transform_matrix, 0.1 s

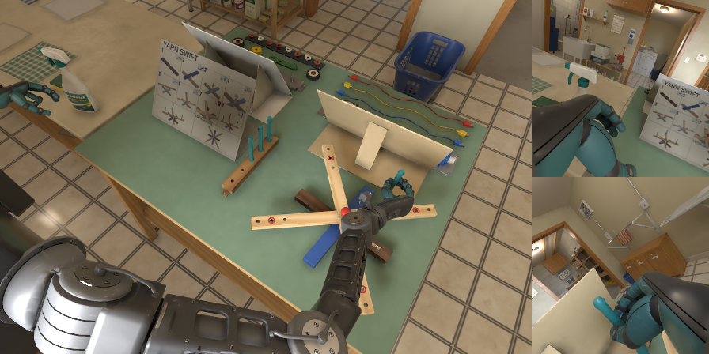R 687 -575 987, 92 29 -26, 30 -96 0, 8, tips 15 36 124, 23 59 125, 6 59 125, -10 43 56. L 416 461 1031, 38 -67 -64, -87 -49 0, 50, tips 15 -14 124, 24 -80 126, 7 -80 125, -10 -40 66. Base. Camera 60 -511 1751, 50 28 -82, 48 -87 0
right matrix: 0.251 0.297 0.921 0.687 0.078 -0.955 0.286 -0.575 0.965 0.000 -0.263 0.987; gripper: 0.008; thumb: 0.015 0.036 0.124; index: 0.023 0.059 0.125; middle: 0.006 0.059 0.125; ring: -0.010 0.043 0.056
left matrix: 0.312 -0.870 0.383 0.416 -0.555 -0.494 -0.669 0.461 0.771 -0.003 -0.637 1.031; gripper: 0.050; thumb: 0.015 -0.014 0.124; index: 0.024 -0.080 0.126; middle: 0.007 -0.080 0.125; ring: -0.010 -0.040 0.066
base: 0.000 0.000 0.000

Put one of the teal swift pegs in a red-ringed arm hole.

right matrix: 0.257 0.212 0.943 0.696 0.056 -0.977 0.205 -0.629 0.965 0.000 -0.263 0.978; gripper: 0.000; thumb: 0.016 0.048 0.120; index: 0.022 0.053 0.123; middle: 0.005 0.052 0.122; ring: -0.010 0.042 0.056
left matrix: 0.312 -0.870 0.382 0.416 -0.555 -0.494 -0.670 0.461 0.771 -0.003 -0.637 1.031; index: 0.024 -0.080 0.125; middle: 0.007 -0.079 0.125
